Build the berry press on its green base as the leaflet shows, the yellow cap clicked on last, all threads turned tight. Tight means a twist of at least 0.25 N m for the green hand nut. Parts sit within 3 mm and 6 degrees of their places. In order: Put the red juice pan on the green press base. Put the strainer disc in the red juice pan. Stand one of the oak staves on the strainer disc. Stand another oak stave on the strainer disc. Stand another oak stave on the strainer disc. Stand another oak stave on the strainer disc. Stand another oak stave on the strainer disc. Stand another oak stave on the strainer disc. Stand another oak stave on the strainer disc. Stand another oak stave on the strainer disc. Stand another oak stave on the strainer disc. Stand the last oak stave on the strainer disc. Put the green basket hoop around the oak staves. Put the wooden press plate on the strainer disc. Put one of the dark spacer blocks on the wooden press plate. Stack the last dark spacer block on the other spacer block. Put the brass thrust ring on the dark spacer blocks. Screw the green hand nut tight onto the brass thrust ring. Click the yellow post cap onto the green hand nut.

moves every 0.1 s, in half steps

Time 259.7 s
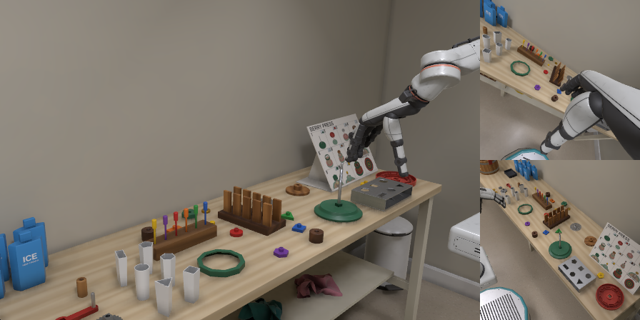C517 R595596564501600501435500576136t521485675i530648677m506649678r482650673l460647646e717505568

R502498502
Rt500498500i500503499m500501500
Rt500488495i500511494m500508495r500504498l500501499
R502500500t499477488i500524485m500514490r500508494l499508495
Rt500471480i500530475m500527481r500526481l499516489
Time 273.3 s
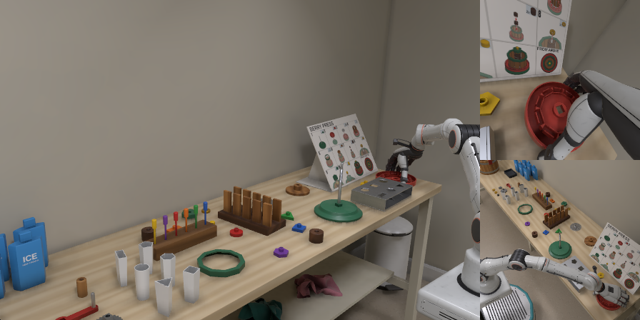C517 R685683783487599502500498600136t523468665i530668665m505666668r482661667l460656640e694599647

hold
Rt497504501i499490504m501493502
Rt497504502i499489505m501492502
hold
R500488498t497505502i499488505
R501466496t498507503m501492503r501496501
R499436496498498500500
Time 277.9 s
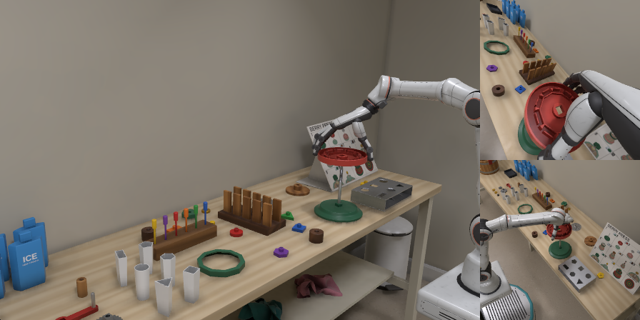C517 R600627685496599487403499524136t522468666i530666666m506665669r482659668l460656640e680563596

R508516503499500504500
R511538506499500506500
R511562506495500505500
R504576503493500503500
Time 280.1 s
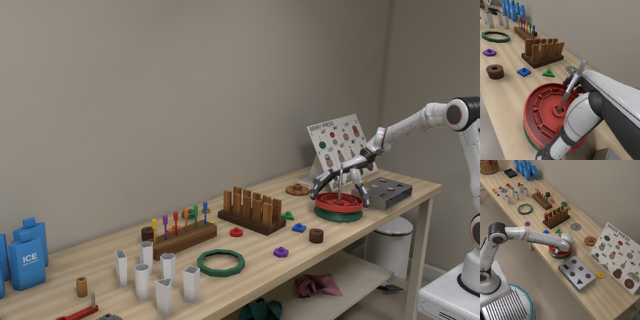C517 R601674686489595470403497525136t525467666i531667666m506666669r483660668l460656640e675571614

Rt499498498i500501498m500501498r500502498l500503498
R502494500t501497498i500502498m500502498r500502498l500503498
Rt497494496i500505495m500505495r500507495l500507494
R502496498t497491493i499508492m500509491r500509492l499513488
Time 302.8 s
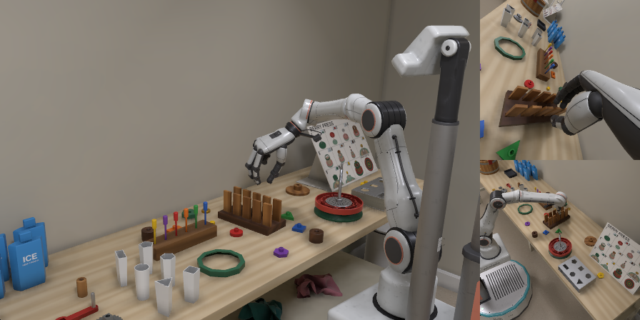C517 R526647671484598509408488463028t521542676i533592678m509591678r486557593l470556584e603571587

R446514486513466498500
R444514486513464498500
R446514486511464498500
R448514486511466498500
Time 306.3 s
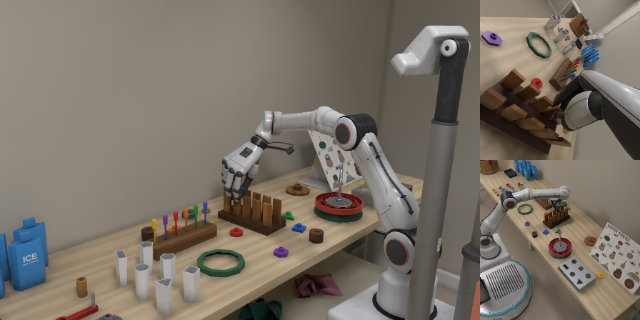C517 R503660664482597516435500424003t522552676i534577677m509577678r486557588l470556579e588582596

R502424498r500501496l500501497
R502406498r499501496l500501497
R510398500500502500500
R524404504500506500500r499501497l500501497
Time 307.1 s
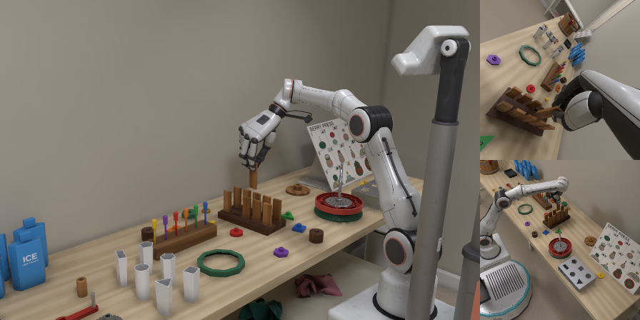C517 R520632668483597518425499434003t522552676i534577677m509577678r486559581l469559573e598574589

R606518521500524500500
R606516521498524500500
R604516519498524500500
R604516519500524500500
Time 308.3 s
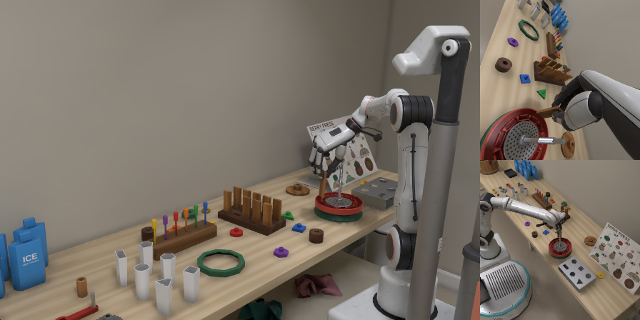C517 R583643681490597523403495478003t522552676i534577677m509577678r486560580l469559572e620565577

R506520499
hold
hold
hold
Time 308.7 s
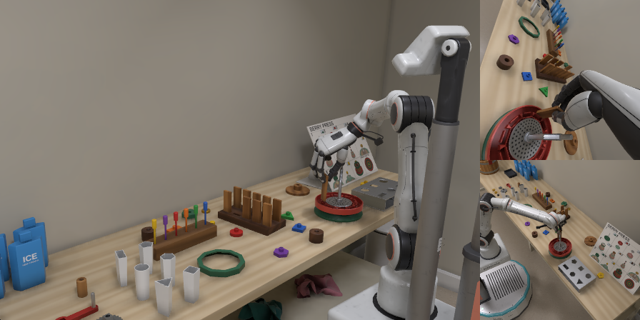C517 R585647682491597523402496480003t522552676i534577677m509577678r486560580l469559572e620565577

hold
hold
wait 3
R500500498502496498500
R502504498505490495500
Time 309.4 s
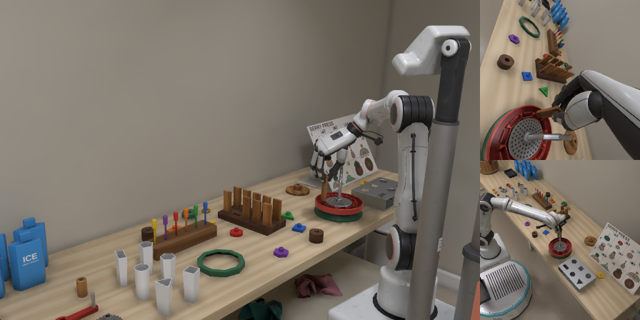C517 R585647682491597524402496478003t522552676i534577677m509577678r486560580l469559572e620565577

R504506499503490494500
R502504500
R500504500
R500508498
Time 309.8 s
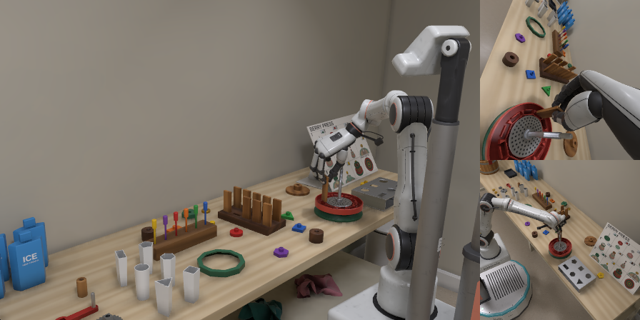C517 R585648682492597524403499474003t522552676i534577677m509577678r486560580l469559572e620565578

R500510498
R500508498
R500508498
R500510498
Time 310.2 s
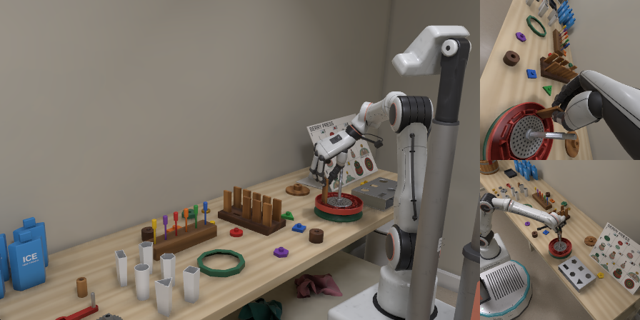C517 R585651682493597524403499474003t522552676i534577677m509577678r486560580l469559572e620565578

R500510498
R500510498
R500506498
R500502498
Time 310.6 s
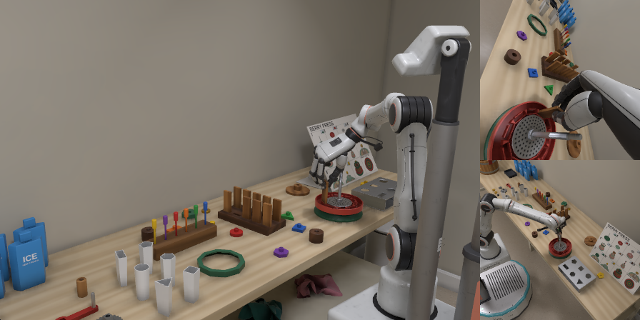C517 R585653682493597524403499474003t522552676i534577677m509577678r486560580l469559572e620565579

hold
hold
Rt501511497i499495499m499494498
R500496498t499500500i500499500m500499500
Rt500499500i500501500m500501500
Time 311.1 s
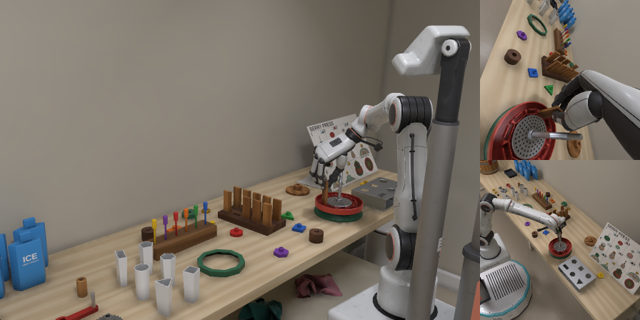C517 R585653682492597524403499474004t522552676i534578678m509577678r486560580l469559572e620565579

R500494498t500499499i500502499m500502499
Rt500499499i500503499m500502499
R500496498t500498500i500503500m500503500
R500496500t500491500i500509500m500511500r500500504l501498504
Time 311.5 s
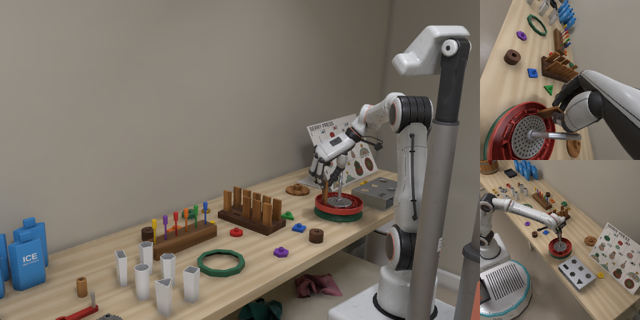C517 R585652682493597524403499474010t521549676i534581677m509580678r486560580l469559572e620565579

Rt500491501i500510501m500512500r500498505l500498505
R500496498t500495501i500508501r500496506l501497505
R500492498r500498507l501499506
R500474498r500499506
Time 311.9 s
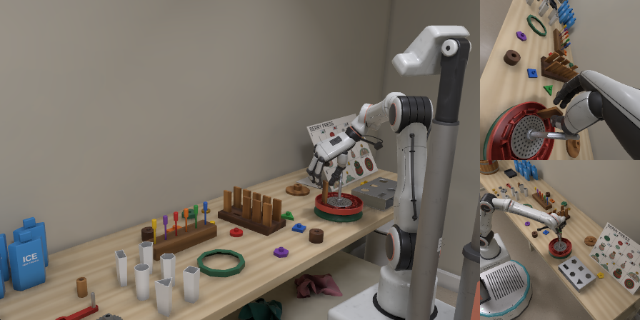C517 R585651682492597524403499474028t521541677i534591678m509592678r486557587l469556579e620565578

R498456498500502500500r500501505l500500504
R489450496499512504500r500500503
R476458496497522508500i499501500r500500503l500500502
R469476494494528511500l501500502
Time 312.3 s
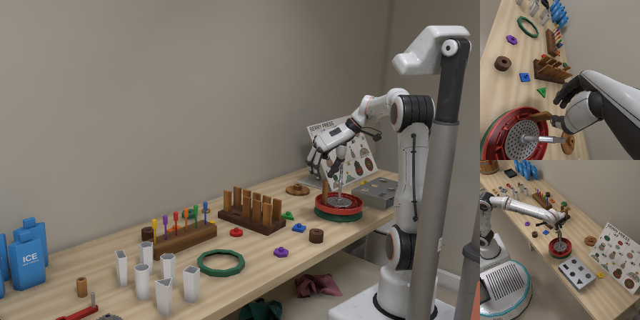C517 R583642681492597524402496483028t521542677i534591678m509592678r486557592l469556583e620564575

R464494496492532513500
R464502496492536513500
R464502496494536513500
R464500496496536513500
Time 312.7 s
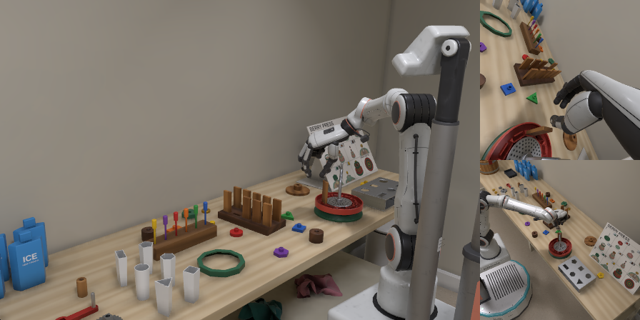C517 R575642681489597520401487509029t521542677i533592678m509592678r486557594l470556584e619562569

R464502496494534513500
R464502496494534513500
R464502496496536513500
R463502493496536513500
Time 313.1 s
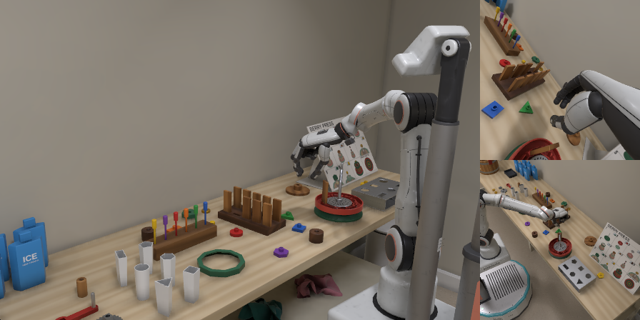C517 R567643680485597517409480535029t521542677i533592678m509592678r486557594l470556584e618560562

R463504493494536513500
R463504493494536513500
R464502496494534513500
R464502496494534513500
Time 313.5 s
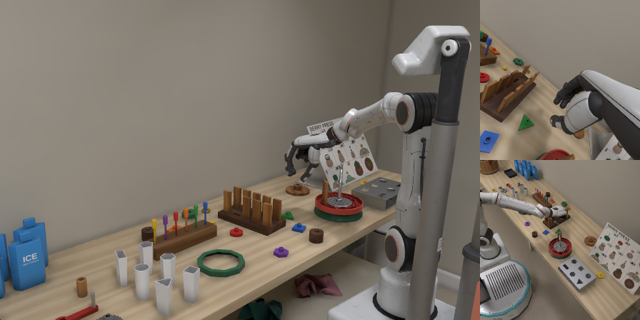C517 R558644679481597516423475559029t521542677i533592678m509592678r486557594l470556584e618559556

R465504494494536513500
R465504494496536513500
R465502494494536511500
R467502494494532509500
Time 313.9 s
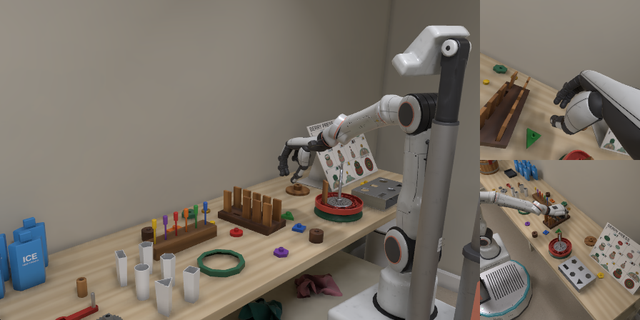C517 R550645678476596516445473579029t521542677i533592678m509592678r486557594l470556584e618559551

R469502494494528509500
R474502495496524509500
R478502496497520508500
R482500497497518506500
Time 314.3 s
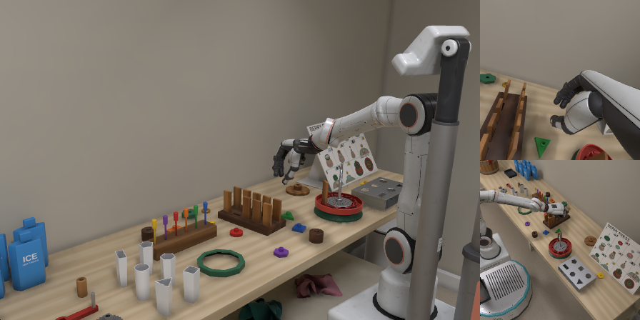C517 R544645677473595518462473588029t521542677i533592678m509592678r486557594l470556584e618559550

R484500497497516506500
R486500498497516506500
R484500497497516506500
R484500497497516506500
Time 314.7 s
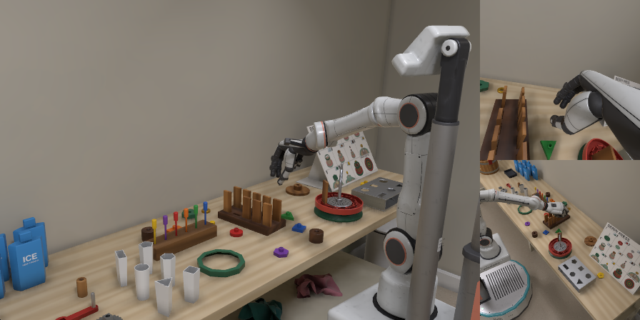C517 R540645677472594519474474593029t521542677i533592678m509592678r486557594l470556584e617559550

R486500498497514506500
R488500498497514506500
R484502497497516506500
R480502498495520507500
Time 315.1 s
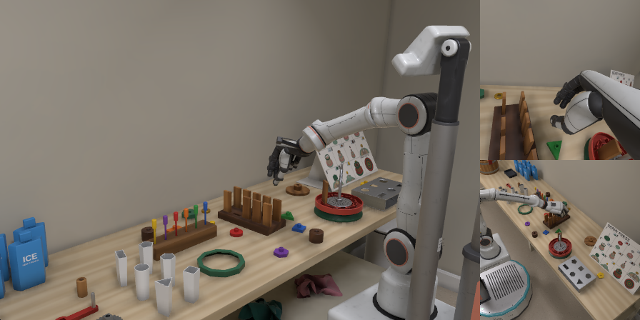C517 R537646677470593520484475595029t521542677i533592678m509592678r486557594l470556584e617559550

R478500498494524509500
R476500498494526509500
R470502495494530509500
R464502496494534511500
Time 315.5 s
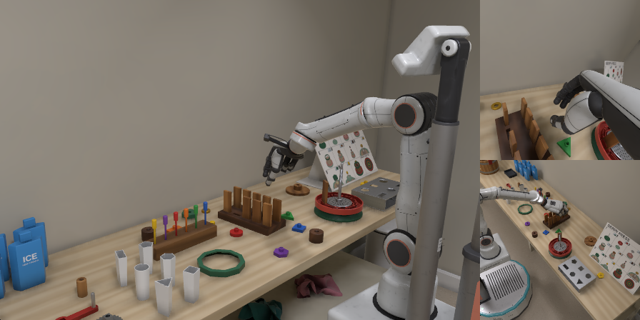C517 R531646676468592521506479598029t521542677i533592678m509592678r486557594l470556584e614559553

R462502495494534513500
R464504496492534513500
R465504494492534513500
R463504493492536513500
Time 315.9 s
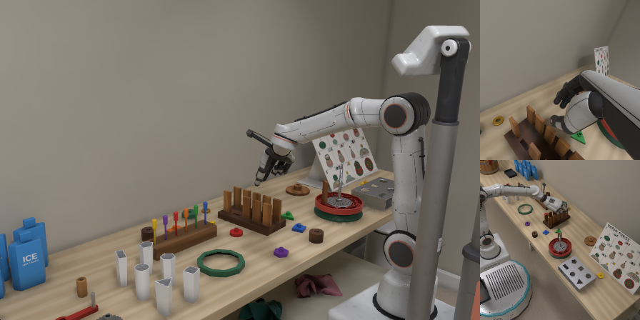C517 R523647675465590525533486593029t521542677i533592678m509592678r486557594l470556584e608560557

R463504493492536513500
R464504496492534513500
R464504496492532511500
R470510495492528509500
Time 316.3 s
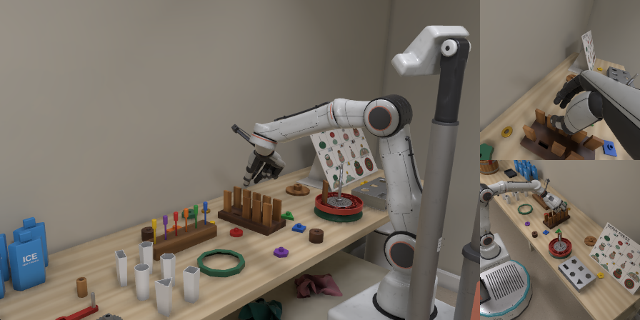C517 R515648675464589529555495583029t521542677i533592678m509592678r486557594l470556584e598563563

R480524496495518507500
R492532499497508504500
R500520500
hold
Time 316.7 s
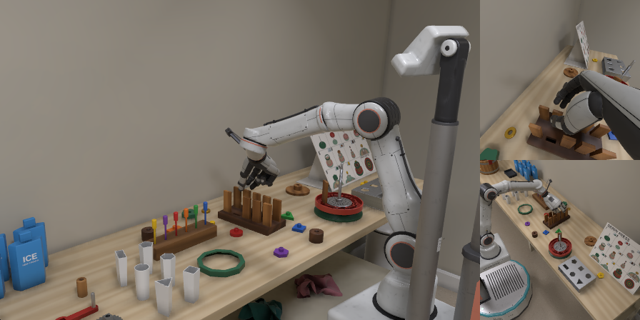C517 R512653674465588531565499576029t521542677i533592678m509592678r486557594l470556584e593565566

hold
hold
hold
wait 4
R509510506t500505500i500495500m500496500
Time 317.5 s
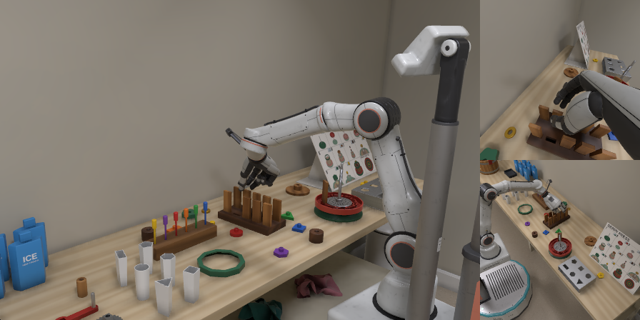C517 R512653674465588531565500576029t521542677i533592678m509592678r486557594l470556584e594565565

R512524510500500502500t500506500i500494500m500495500
R509532508t500506500i500494500m500495500
R504530501t500506500i500494500m500495500
R502518498t500505500i500494500m500495500
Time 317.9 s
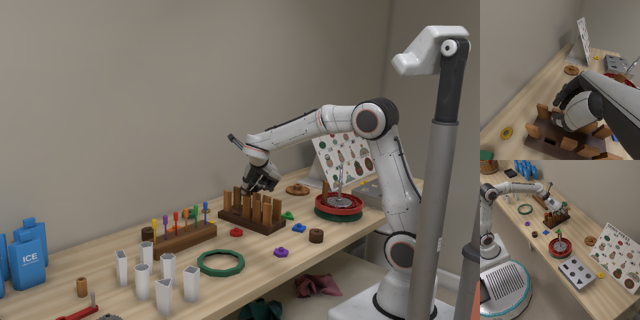C517 R513660676464588530565500576015t522549677i533584678m509586678r486557594l470556584e593566567

R502506498t500505500i500494500m500495500
R502500498t500505500i500494500m500495500
Rt500501499i500498499m500495500
Ri500499499m500495500
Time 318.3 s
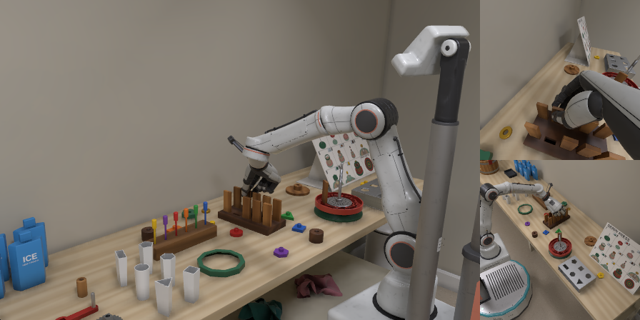C517 R513660676464588530565500576006t522552678i534579679m509580678r486557594l470556584e592566567

Rt500508498i500495499m499498499
Rt501517495i499491498m499496497r500501496l500500497
Rt502525492i498488496m499493495r500500496l501500496
R502496498t502525491i497487495m499490495r500500496
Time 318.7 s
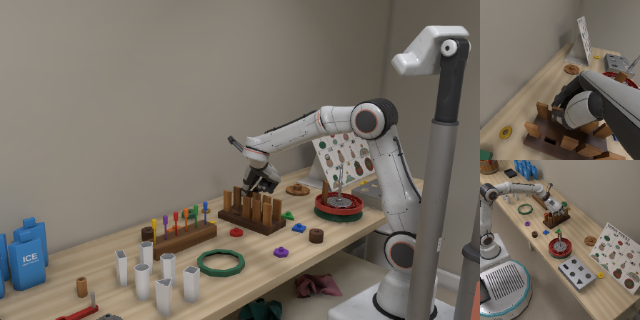C517 R513661676464588530565500576004t522554677i534578679m509579678r486557591l470556582e592566567

R502478498r500500496l501501496
R502454498r500500496
R502424498r500501496l501501497
R504406499r499501496l500501497
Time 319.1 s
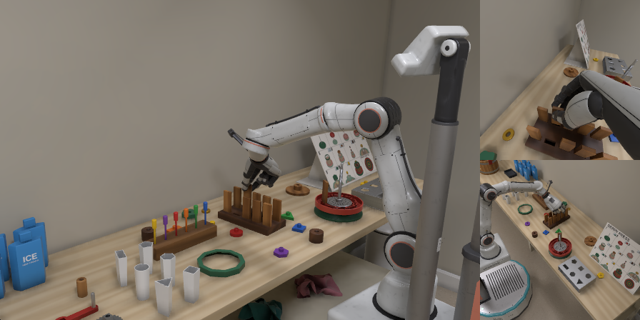C517 R513654675464588531565500576003t521554677i534578679m508579678r486557587l470557578e595565565

R507398497
R511398494r499501496l500501497
R529406483
R550420472502498498500r500501497l500501497
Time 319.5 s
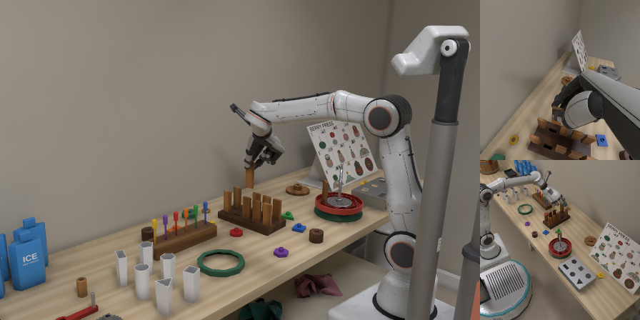C517 R516631674464588530565500576003t521554677i534578679m508579678r486558582l469558574e601562561

R572452462
R585486454r500502498l500501499
R594512454
R595524456502502498500
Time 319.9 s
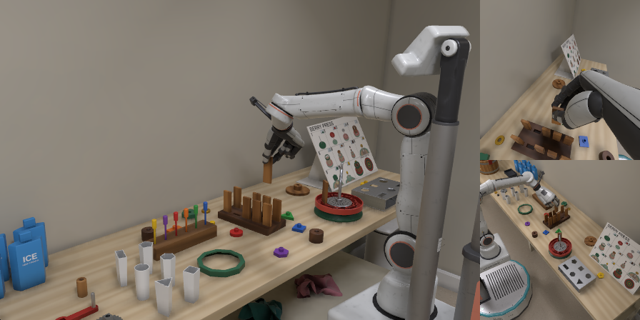C517 R533625665464588531564499577003t521554677i534578679m508579678r486560579l469559572e616559549

R596532464
R598532477
R601532492501502496500
R599530504
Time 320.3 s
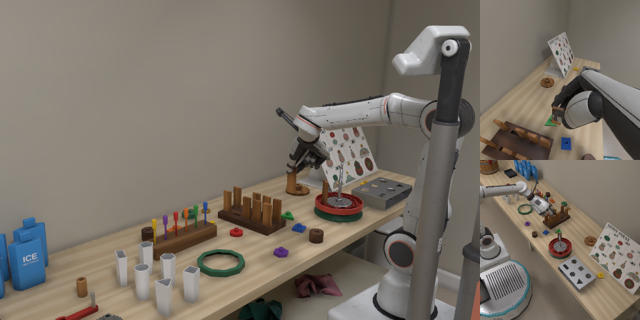C517 R554632660465588533565497576003t521554677i534578679m508579678r486560579l469560572e628560536

R598530518
R596528530500502498500
R595526537503502496500
R592524541
